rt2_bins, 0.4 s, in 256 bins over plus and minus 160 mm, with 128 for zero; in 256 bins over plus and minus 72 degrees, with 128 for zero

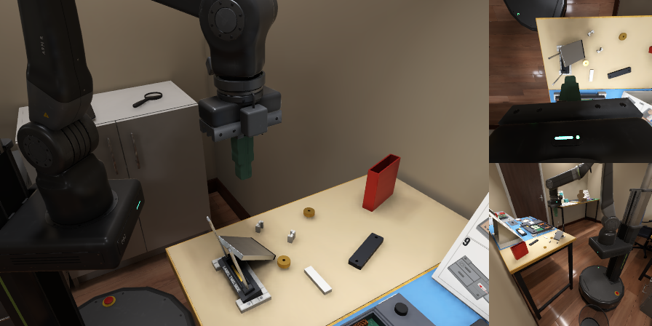R 459 -214 219, 0 0 -100, 85 52 0, 0. Base. Camera 472 -680 504, -2 86 -51, 100 0 -4

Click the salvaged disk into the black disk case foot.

0 127 130 123 129 128 149 199 128 128 128
